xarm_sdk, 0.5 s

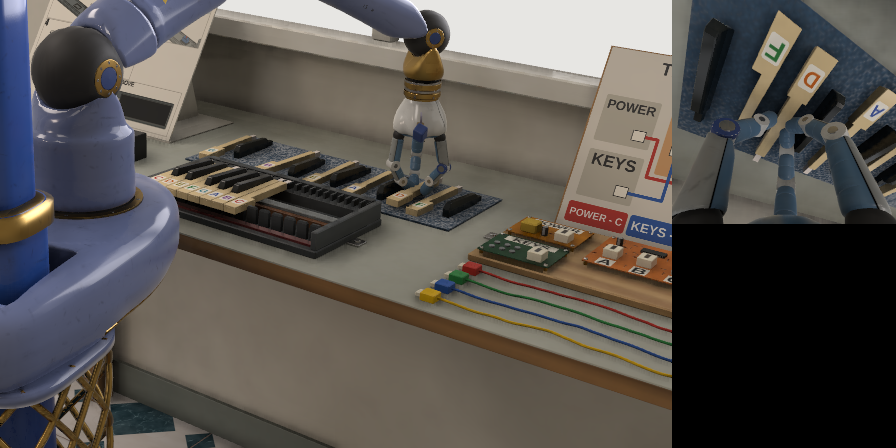R 569 -319 23, 1 -1 -100, 26 97 -1, 7, tips 0 -17 146, 6 7 143, -5 7 144. Base. Camera -1140 -750 611, 89 29 -35, 33 -94 5
arm.set_servo_cartesian([569.3, -318.9, 22.8, -179.6, 0.6, 165.2])
arm.set_gripper_position(44)
arm.move_thumb(0.0, -17.2, 146.0)
arm.move_index(5.9, 7.1, 142.8)
arm.move_middle(-5.0, 7.1, 143.7)
base.move(0.0, 0.0, 0.0)

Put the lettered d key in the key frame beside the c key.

arm.set_servo_cartesian([551.3, -303.6, 71.3, -179.8, 0.3, 165.7])
arm.set_gripper_position(59)
arm.move_thumb(0.0, 5.6, 133.0)
arm.move_index(-13.6, -7.7, 126.4)
arm.move_middle(15.6, -8.7, 125.6)
base.move(0.1, 0.0, 0.0)
